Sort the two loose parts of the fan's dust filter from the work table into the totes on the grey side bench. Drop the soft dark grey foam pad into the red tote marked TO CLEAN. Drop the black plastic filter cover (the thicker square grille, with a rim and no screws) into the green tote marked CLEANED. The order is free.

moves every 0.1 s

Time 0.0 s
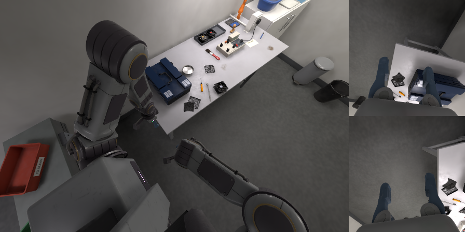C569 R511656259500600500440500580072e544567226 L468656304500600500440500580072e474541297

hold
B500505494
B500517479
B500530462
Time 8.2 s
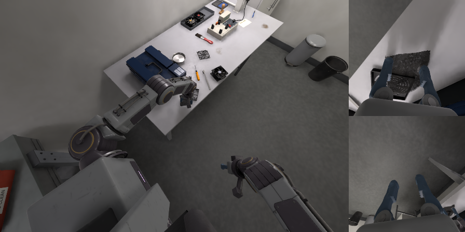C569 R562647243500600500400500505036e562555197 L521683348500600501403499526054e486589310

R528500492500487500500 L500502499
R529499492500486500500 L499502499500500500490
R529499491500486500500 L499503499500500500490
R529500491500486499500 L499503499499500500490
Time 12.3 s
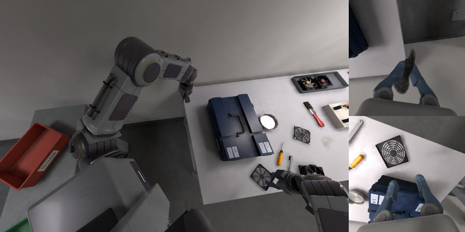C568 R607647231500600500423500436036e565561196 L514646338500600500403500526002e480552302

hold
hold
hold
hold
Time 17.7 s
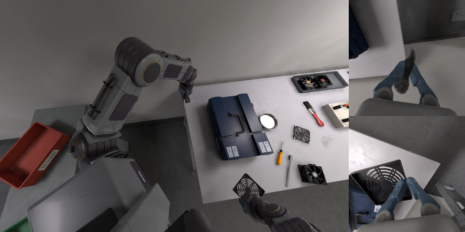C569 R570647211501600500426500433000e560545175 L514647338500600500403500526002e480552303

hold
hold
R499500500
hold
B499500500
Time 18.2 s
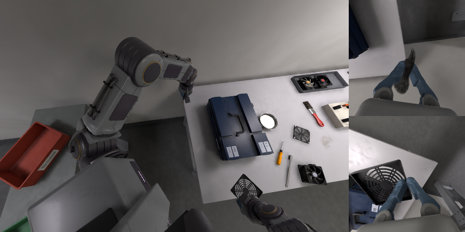C569 R568647211500600500426500433000e560545174 L514647338500600500403500526002e480552303

B495501499
B490503498
B485505497
B480507497
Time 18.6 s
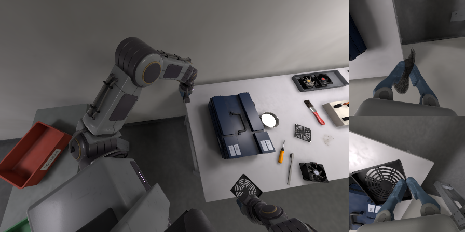C569 R568647211500600500426500433000e561545175 L515647338500600500403500526002e480552303

B475509496
B470510495
B465512493
B461513493
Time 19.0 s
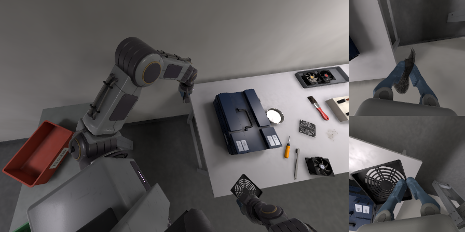C569 R568647211500600500426500433000e562545175 L515647338500600500403500526002e481552304

B457515492
B453516492
B448518491
B445519490
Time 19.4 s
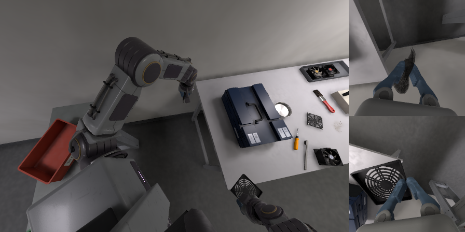C569 R568647211500600500426500433000e563545176 L515647338500600500403500526002e482552304

B442520489
B439521489
B436522489
B434523489
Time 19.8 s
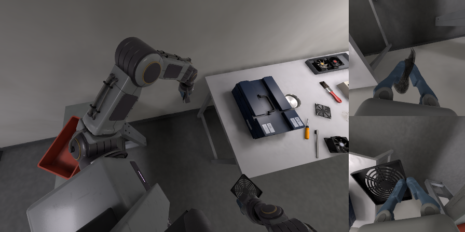C569 R568647211500600500426500433000e563545176 L514647338500600500403500526002e483552304

B432524488
B430525487
B429525487
B428525487
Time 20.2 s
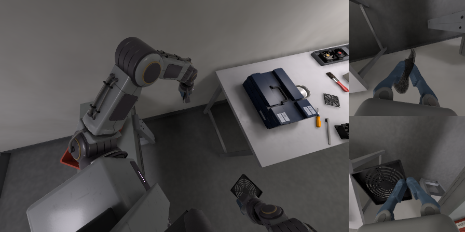C569 R568647211500600500426500433000e564545176 L514647338500600500403500526002e483552304

B427525487
B427526487
B427526487
B428525487
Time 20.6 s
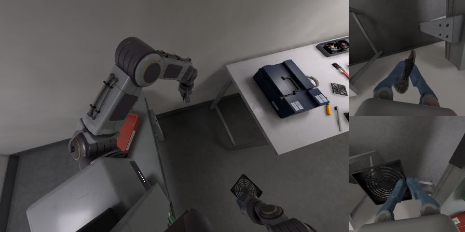C569 R568647211500600500426500433000e564545176 L514647338500600500403500526002e483552304

B429524488
B430524488
B431524488
B433524488
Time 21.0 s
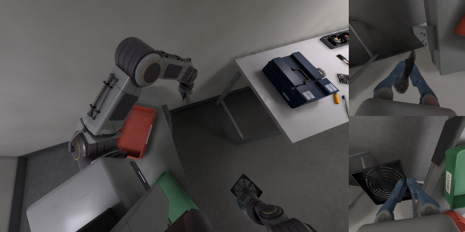C569 R568647211500600500426500433000e563545176 L514647338500600500403500526002e483552304

B436522489
B439521489
B442520489
B445519490
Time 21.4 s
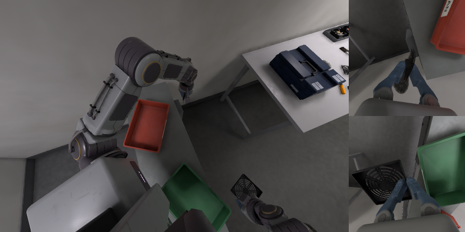C569 R568647211500600500426500433000e563545176 L514647338500600500403500526002e482552304

B448518491
B452517492
B457515492
B461513493
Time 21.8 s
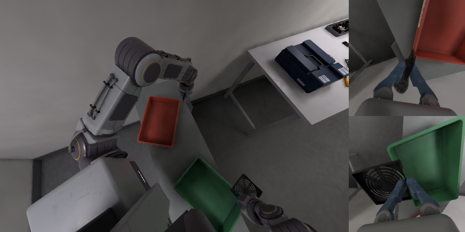C569 R568647211500600500426500433000e562545175 L514647338500600500403500526002e481552304

B465512494
B470511495
B475509495
B480507496
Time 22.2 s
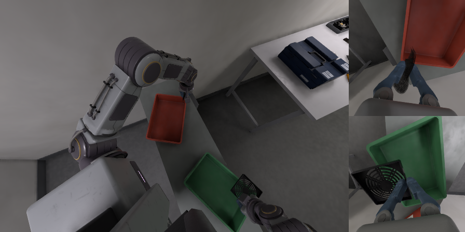C569 R568647211500600500426500433000e561545175 L514647338500600500403500526002e481552303

B484505497
B489503498
hold
hold
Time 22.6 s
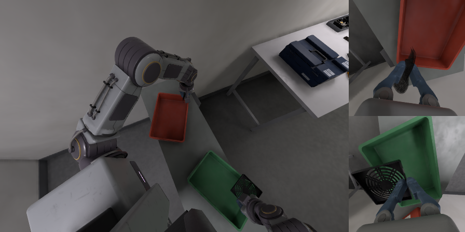C569 R568647211500600500426500433000e560545174 L514647338500600500403500526002e480552303

hold
hold
hold
R496510499500499500500 L493504492
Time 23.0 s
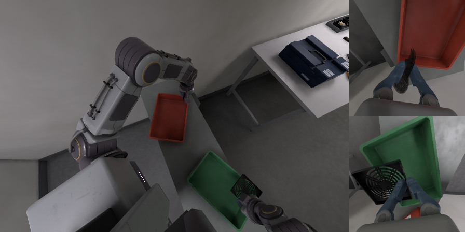C569 R568647211500600500426500433000e560545174 L514647338500600500403500526002e480552303

R492519499500498500500 L485508483
R488528498500497500500 L475514471
R486532498500497500500 L468518463
R487533498500497500500 L464521458
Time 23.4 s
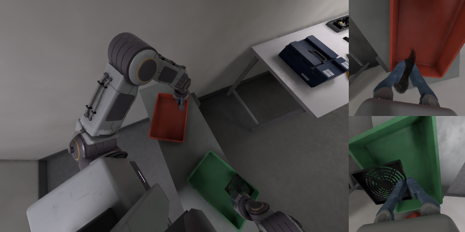C569 R564656210500600499428499430000e563549178 L506652328500600501403500526002e478548302

R488534498501497500500 L464524458
R489534498501497500500 L466531461
R490534498 L471539466
R492534499500498500500 L479547475
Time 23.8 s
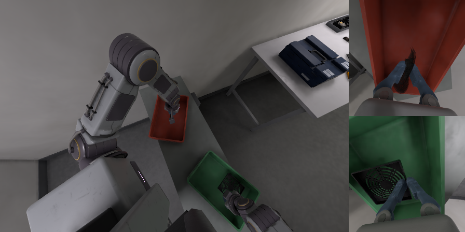C569 R561668210500600500430500428000e567557184 L495663316500600500403500526002e478549302

R493534499 L486551483
R494533499500498500500 L492547490
R494531499e507529510 L495539494
R495526499 L497529497
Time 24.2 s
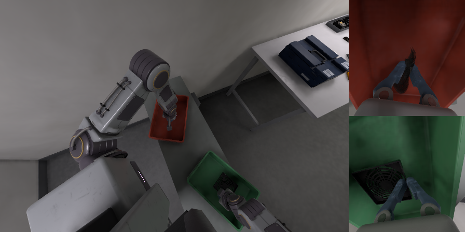C569 R559679210499600500432499427000e569567189 L492678312500600500403500526002e483561306

R496521499 L498521498
L499512499
R499506500
L500502500
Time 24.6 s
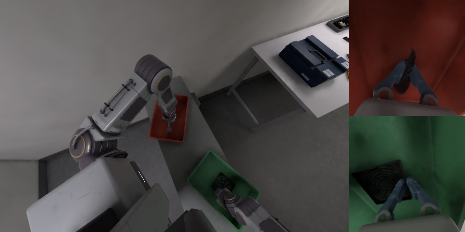C569 R558683209499600500432499427000e570572190 L492682312500600500403500526002e485566307

hold
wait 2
R501499500500499500534 L500499500500500500540
R501498500 L500498500500500500540
L500498500500500500540
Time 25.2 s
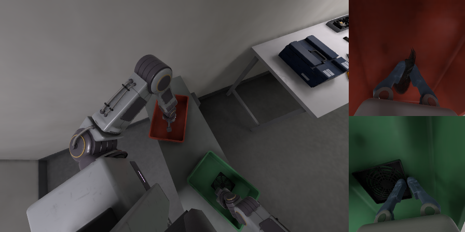C569 R558683209500600500432499426003e570572190 L492682312500600500403500526002e485566307

L500498500500500500540
R500499500 L500499500500500500540
R500497500 L500497500500500500540
R500488500 L500488500500500500540
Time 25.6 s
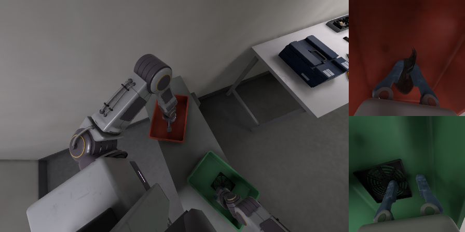C569 R558682209500600500433500426040e570571190 L492681312500600500403500526013e485566307

R499476500 L500476500500500500540
R500461500 L500461500500500500540
R500450500 L500451501500500500535
R500444500 L500444500
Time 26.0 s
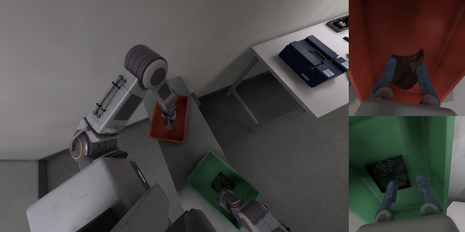C569 R558671210500600500433500426040e568561186 L492670312500600500403500526048e481555305

R499443499500500500500e481455473 L500443500
R499449499 L500449500
R499459499 L499459500
R500474500 L499474500
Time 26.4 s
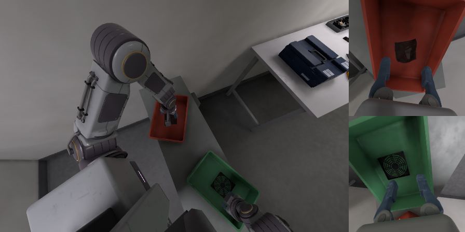C569 R558654209500600500432500426040e562548178 L492653312500600500403500526066e473541298

R500487500
L500496500
L500499500
hold
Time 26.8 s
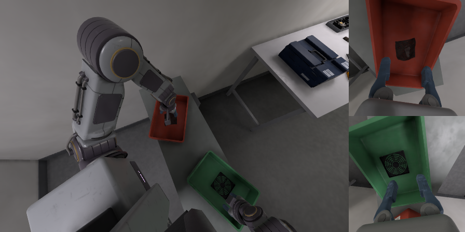C569 R558651209500600500432500426040e560545176 L492650312500600500403500526066e471539296

hold
hold
hold
hold
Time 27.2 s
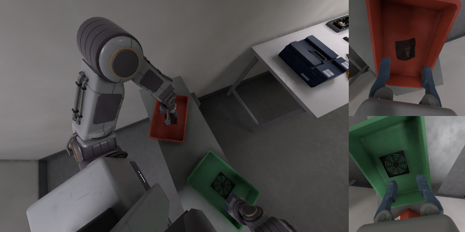C569 R558651209500600500433500426040e560546176 L492650312500600500403500526066e471539296

hold
hold
hold
hold
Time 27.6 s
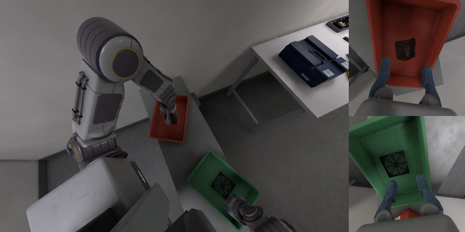C569 R558651209500600500433500426040e560546176 L492650312500600500403500526066e471539296

done
